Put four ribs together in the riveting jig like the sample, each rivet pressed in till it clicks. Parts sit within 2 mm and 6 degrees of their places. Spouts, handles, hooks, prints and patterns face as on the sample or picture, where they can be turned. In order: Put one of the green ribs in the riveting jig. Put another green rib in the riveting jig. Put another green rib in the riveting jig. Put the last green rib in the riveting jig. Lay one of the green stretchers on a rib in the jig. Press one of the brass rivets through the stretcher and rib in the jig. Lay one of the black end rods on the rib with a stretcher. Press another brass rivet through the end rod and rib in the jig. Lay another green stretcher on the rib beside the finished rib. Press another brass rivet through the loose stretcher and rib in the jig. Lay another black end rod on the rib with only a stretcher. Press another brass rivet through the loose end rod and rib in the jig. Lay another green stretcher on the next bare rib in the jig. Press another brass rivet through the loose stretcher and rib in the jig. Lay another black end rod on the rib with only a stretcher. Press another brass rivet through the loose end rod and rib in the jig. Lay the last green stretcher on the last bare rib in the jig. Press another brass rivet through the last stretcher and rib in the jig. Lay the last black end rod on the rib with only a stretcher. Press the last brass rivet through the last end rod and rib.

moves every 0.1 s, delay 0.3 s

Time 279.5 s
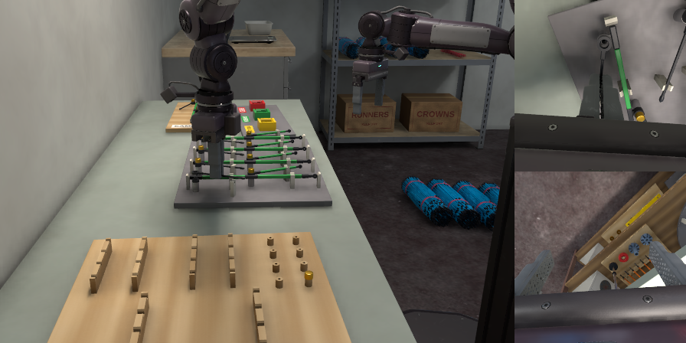C521 R570589603500600500438500421110e653540568 L478595490500600500530500595002e507476442

L501504500
L501502501
hold
L501499500
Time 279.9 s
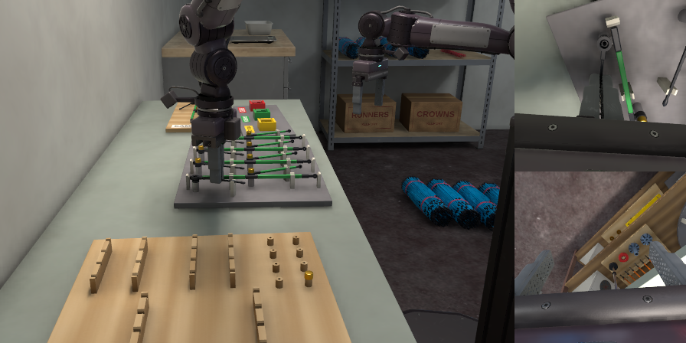C521 R570589603500600500438500421110e653540568 L478597490500600500530500595002e506476443

hold
hold
L501499500500501500512
hold
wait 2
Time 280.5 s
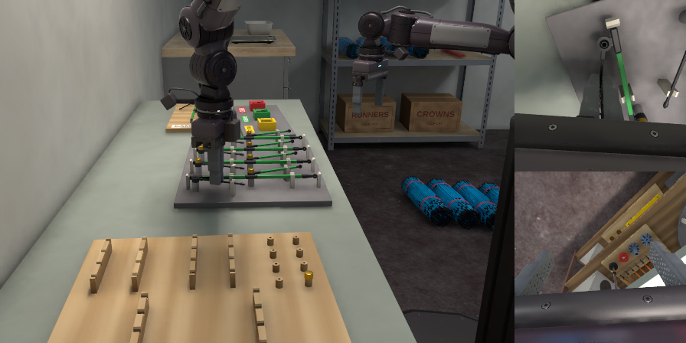C521 R570589603500600500438500421110e653540568 L478597490500600500530500595002e506477444

hold
hold
L502497500
L502493500
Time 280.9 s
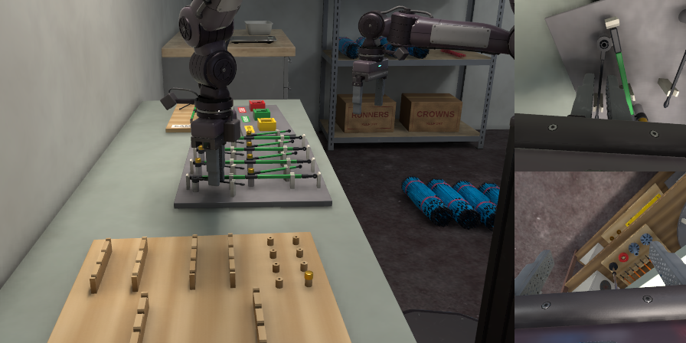C521 R570589603500600500438500421110e653540568 L478597490500600500531500595014e506477444

L501487500
L501482500500499501500
L504481494500496501510
L508486485500491500500
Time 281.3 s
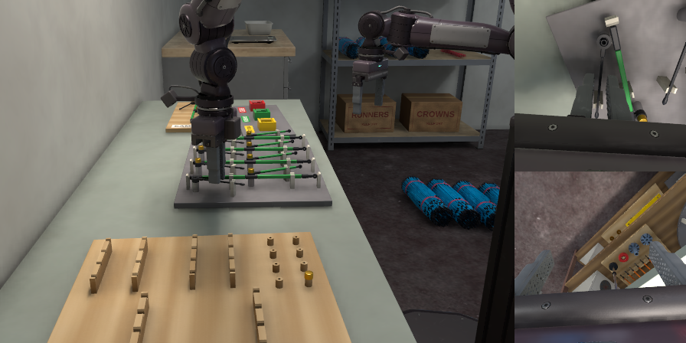C521 R570589603500600500438500421110e653540568 L478595490500600500531500595014e507476442

L513491472500483500500
L520496459500475500500
L524499451500469500500
L526499447500467500500
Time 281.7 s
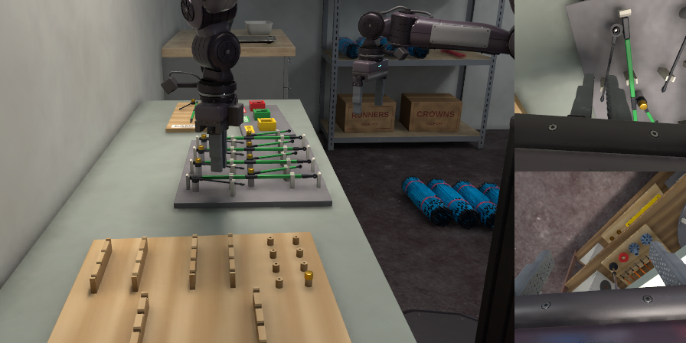C521 R570589603500600500438500421110e653540568 L481588483500600500516500599014e513472435

L526499447500467500500
L526499447500467500500e537487477
L526499447500467500500
L525500447501467500500
